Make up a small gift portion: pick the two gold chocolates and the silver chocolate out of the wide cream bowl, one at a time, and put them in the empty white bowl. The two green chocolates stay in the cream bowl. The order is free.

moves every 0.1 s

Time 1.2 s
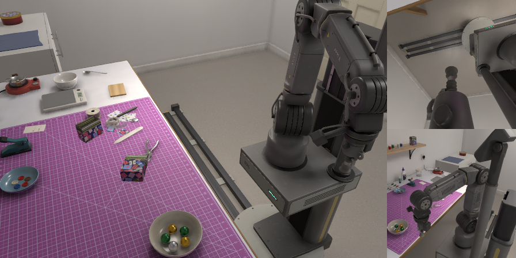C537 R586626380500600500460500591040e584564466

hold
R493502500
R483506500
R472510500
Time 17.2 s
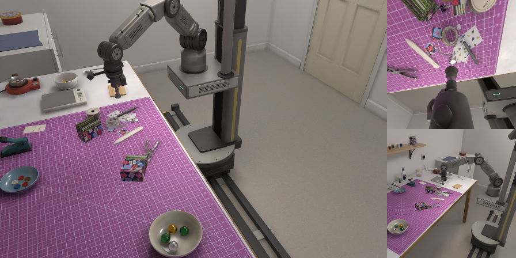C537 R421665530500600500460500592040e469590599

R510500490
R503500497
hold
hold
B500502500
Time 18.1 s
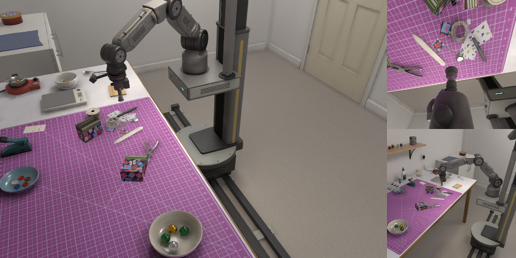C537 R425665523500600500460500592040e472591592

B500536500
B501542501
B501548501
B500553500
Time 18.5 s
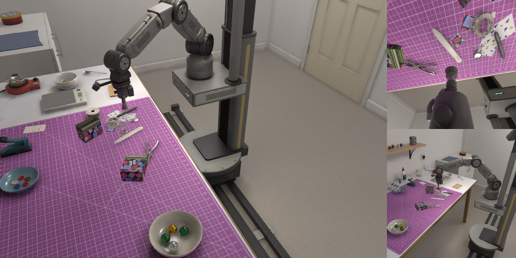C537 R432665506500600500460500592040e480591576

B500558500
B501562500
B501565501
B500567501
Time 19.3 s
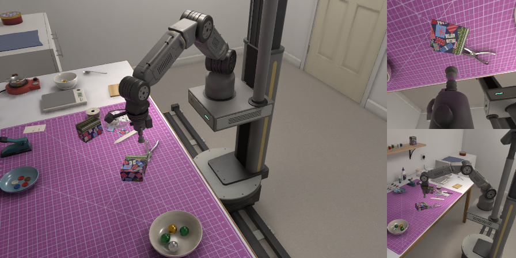C537 R456665453500600500460500591040e503591523

B501569500
B501567500
B501565501
B500561501
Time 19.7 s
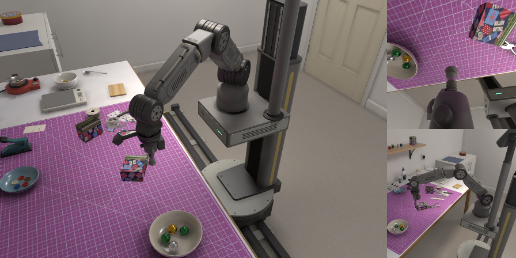C537 R467665429500600500460500591040e515591495

B501557500
B501552500
B500546500
B501540500
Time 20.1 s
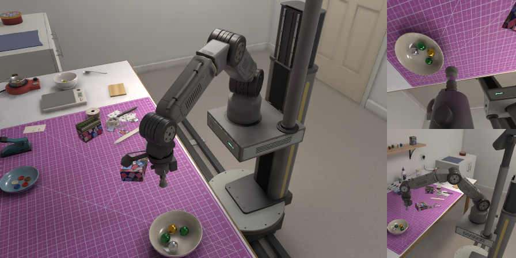C537 R477665406500600500459500591040e525591474

B501534500
B500528501
B500521501
B500513500
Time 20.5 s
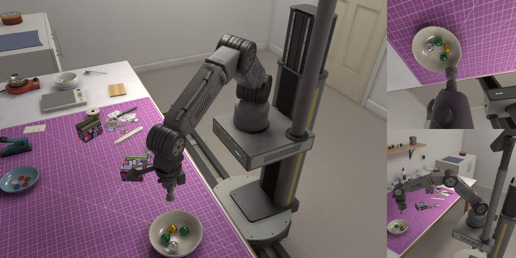C537 R483665392500600500459500591040e530591462

B500506499
hold
hold
hold
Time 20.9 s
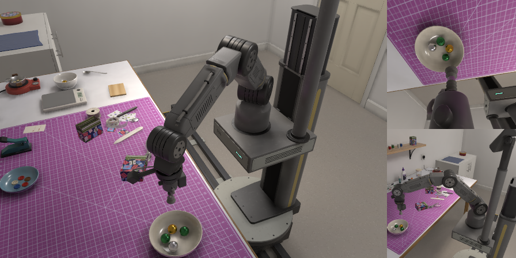C537 R484665391500600500459500591040e531591461

hold
R500510498500500500460
R500522496
R500533496
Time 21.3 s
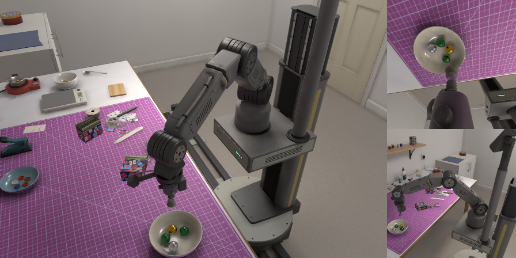C537 R484670390500600500459500591040e530593459

R500539497
R500539498
R500534499500500500500
R500525500
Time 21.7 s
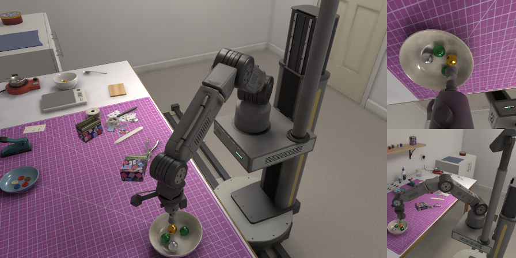C537 R484684389500600500459500591000e528599455

R499517500
R500510500
R500506500
R500503500
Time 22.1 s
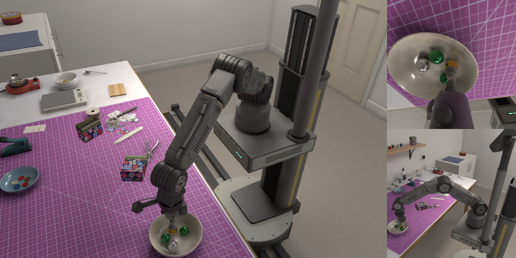C537 R484691389500600500459500591000e527601453

hold
hold
R500494500
R500486500
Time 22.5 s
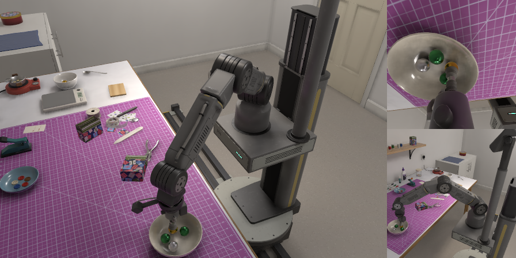C537 R484691389500600500459500591000e527601454

R500476501
R498468502
R491460507
R483458515500500501500
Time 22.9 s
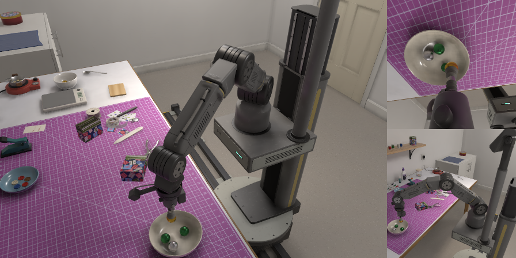C537 R482677391500600500459500591000e528595458

R475464523499500502500
R469474528499500503500
R464483532499500503500
R463489533499500503500
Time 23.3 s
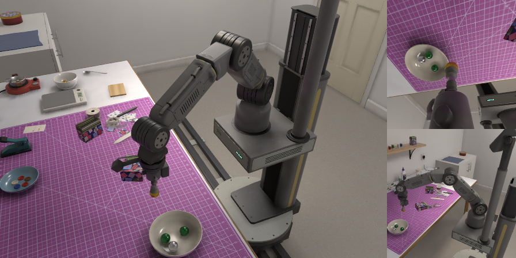C537 R471666401496600498459500591000e526588466

R462494534499500503500
R462498535499500503500
R462499535499501503500
R462500535499501503500
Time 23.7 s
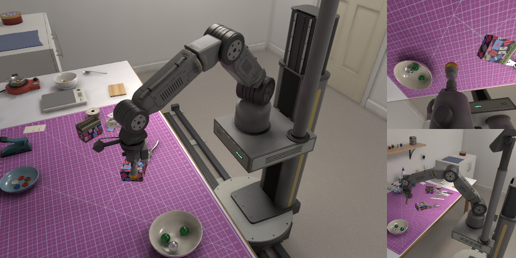C537 R453663418491600496460500592000e521586473

R462501535499500503500
R461501535499500503500
R462500534499500503500
R462500534498500503500
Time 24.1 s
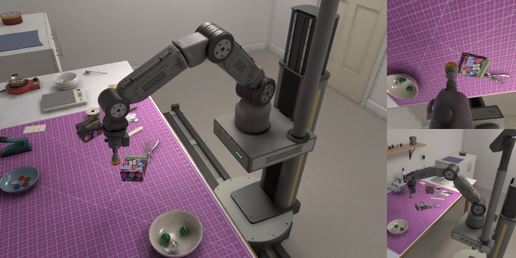C537 R436664434487599495460500592000e514588478

R462499534498500503500
R462500535499500503500
R462500535499500503500
R461500535499500503500
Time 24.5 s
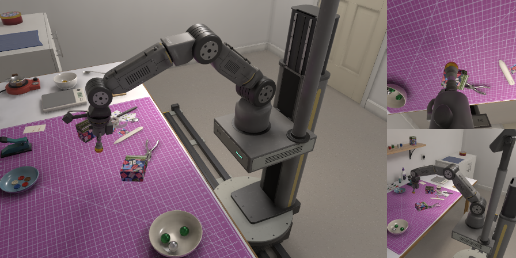C537 R419663449483598493460500592000e505591484

R461500534499500504500
R462500534499500504500
R464500533499500503500
R467500530499500502500
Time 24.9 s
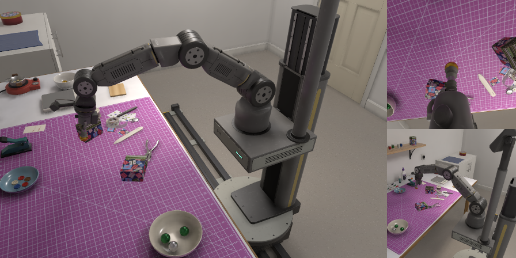C537 R402663464478597491460499592000e496598491

R474500523
R482500517
R491500509
R497500503
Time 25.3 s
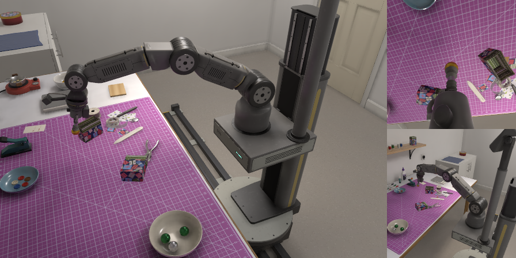C537 R394663472478597491460500592000e490605495

hold
hold
B500499500
B500496500
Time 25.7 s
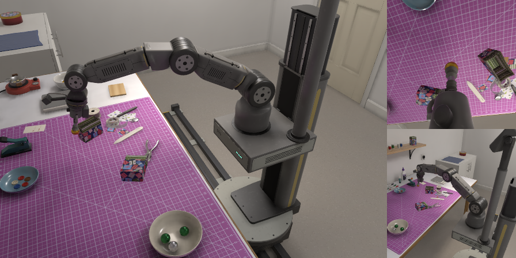C537 R394663472477597491460500592000e490605495

B500490500
B500482500
B500475500
B499468500
